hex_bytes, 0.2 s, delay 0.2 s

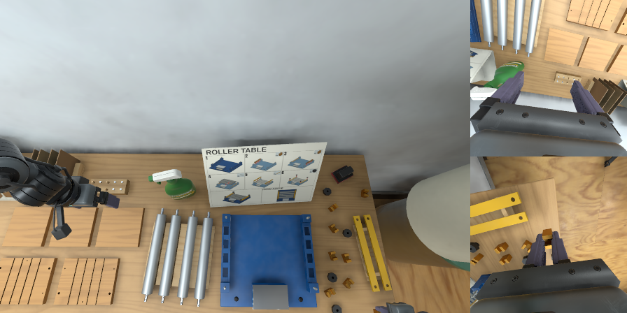R 472 867 -202, -1 100 0, 2 0 -100, 17. L -389 652 114, 0 100 0, -100 0 0, 94. Base. Head 0 69. Camera 964, 0 93 36, 100 0 0

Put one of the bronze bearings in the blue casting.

62A7C07EF8018039CCEB5800800800800800800002800800800800800
